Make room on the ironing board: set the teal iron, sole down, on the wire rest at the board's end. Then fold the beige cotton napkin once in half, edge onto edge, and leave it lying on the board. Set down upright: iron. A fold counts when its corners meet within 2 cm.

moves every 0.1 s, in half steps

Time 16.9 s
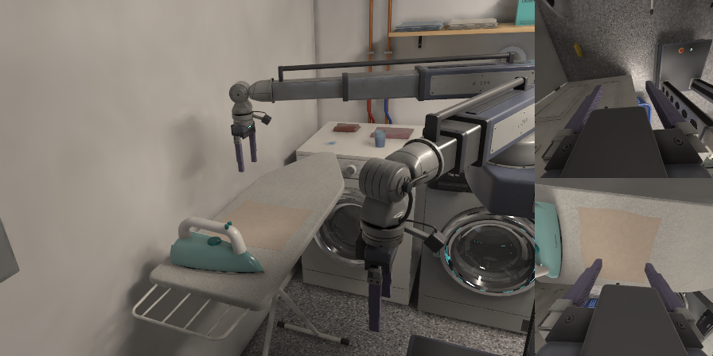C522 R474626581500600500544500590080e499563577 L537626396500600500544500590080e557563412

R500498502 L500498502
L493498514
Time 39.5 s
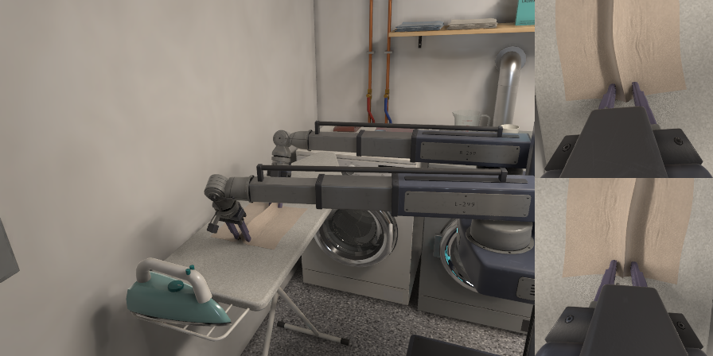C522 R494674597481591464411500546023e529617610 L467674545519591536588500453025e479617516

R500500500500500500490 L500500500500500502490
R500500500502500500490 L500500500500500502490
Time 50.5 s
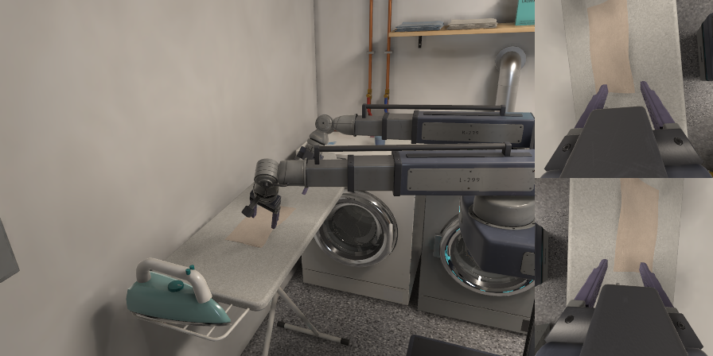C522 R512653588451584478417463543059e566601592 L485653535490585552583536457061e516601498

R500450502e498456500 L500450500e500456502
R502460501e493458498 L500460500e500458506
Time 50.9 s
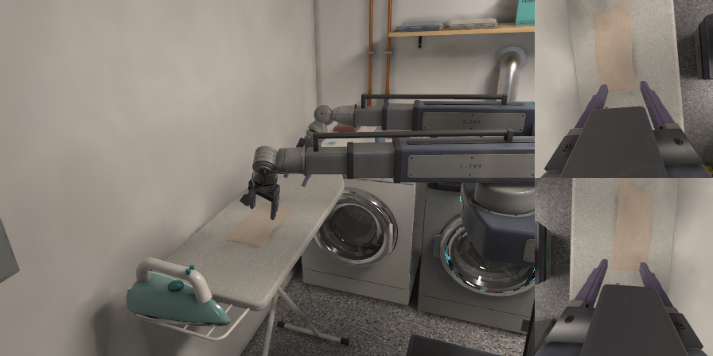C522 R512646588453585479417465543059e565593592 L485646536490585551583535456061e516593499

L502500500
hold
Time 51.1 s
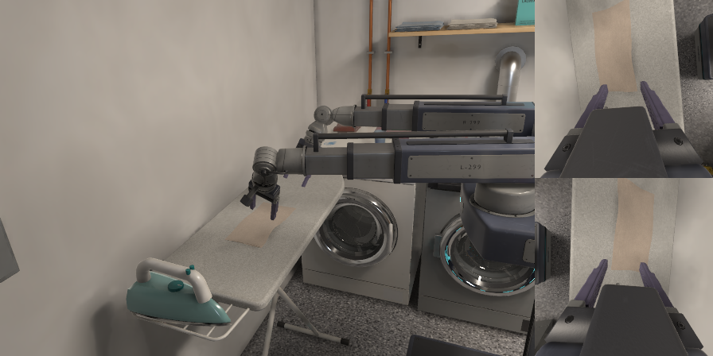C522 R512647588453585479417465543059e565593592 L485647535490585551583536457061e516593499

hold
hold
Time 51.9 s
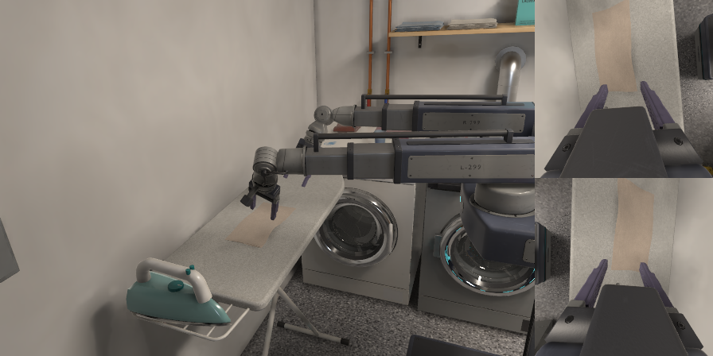C522 R512647588453585479417464543059e565593592 L485647535490585551583536457061e516593498

done
